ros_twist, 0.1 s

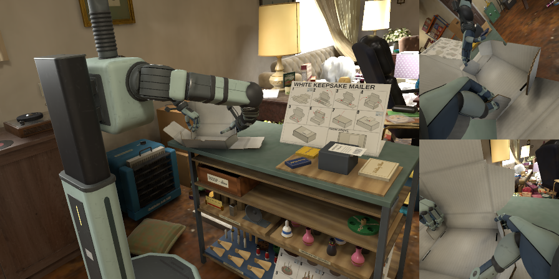R 574 -42 797, -24 78 -57, 97 19 -14, 81, tips 13 -29 91, 19 107 91, 1 114 90, -11 108 90. L 548 164 779, -2 1 -100, -34 94 1, 0, tips 14 -34 104, 18 -44 106, 4 -44 104, -10 -44 102. Base. Camera -503 -949 1283, 68 65 -35, 66 -74 -9

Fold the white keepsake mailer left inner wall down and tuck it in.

right_twist: {linear: {x: 0.000, y: 0.000, z: 0.000}, angular: {x: 0.00, y: 0.00, z: 0.00}}
right_gripper: {position: 0.081}
right_thumb: {thumb_x: 0.000, thumb_y: 0.000, thumb_z: 0.000}
right_index: {index_x: 0.000, index_y: 0.000, index_z: 0.000}
right_middle: {middle_x: 0.000, middle_y: 0.000, middle_z: 0.000}
right_ring: {ring_x: 0.000, ring_y: 0.000, ring_z: 0.000}
left_twist: {linear: {x: 0.000, y: 0.000, z: 0.000}, angular: {x: 0.00, y: 0.00, z: 0.00}}
left_gripper: {position: 0.000}
left_thumb: {thumb_x: 0.000, thumb_y: 0.000, thumb_z: 0.000}
left_index: {index_x: 0.000, index_y: 0.000, index_z: 0.000}
left_middle: {middle_x: 0.000, middle_y: 0.000, middle_z: 0.000}
left_ring: {ring_x: 0.000, ring_y: 0.000, ring_z: 0.000}
cmd_vel: {linear: {x: 0.000, y: 0.000}, angular: {z: 0.00}}
